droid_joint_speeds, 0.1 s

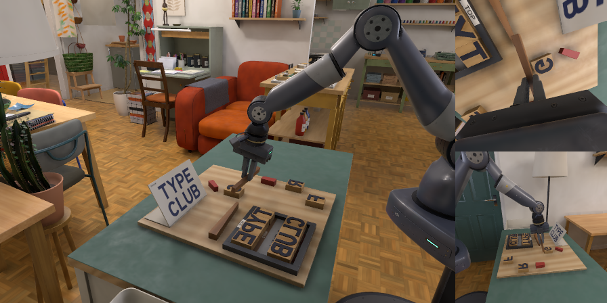R joints 29 50 76 -4 46 -73, 534 -275 98, 10 -11 -99, 72 -68 15, 11. Torso joints 507. Base. Camera 781 550 540, -20 -90 -39, -98 21 2

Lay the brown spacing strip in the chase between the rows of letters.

[-0.38, -0.23, 0.48, 0.16, -0.06, 0.14, 0.94, 0.000, 0.000, 0.000, 0.00]
